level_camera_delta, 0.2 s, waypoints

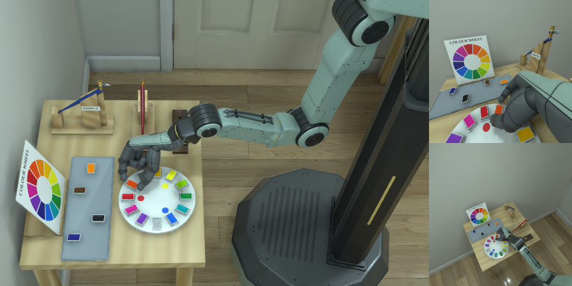R -133 1422 886, -31 77 -56, -85 3 52, 20, tips 21 29 149, 20 83 150, 8 53 83, -13 49 74. Camera 1460, 5 81 58, 100 -6 0

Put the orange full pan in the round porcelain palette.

R500488500500501500502t499498500i500502500m500500503r500499505
